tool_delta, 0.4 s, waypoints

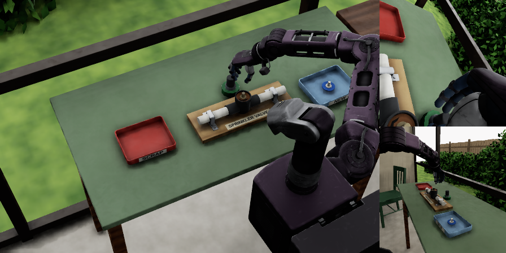R 138 1249 1197, 0 100 1, -90 0 43, 23, tips 13 22 104, 18 56 106, 3 58 106, -10 55 103, -23 58 92. Base. Camera 1388, -1 78 63, 100 2 0

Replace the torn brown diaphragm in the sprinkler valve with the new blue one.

R517484536500500505494t500504499i500496500m500497500r500499500l500498500 B500500500
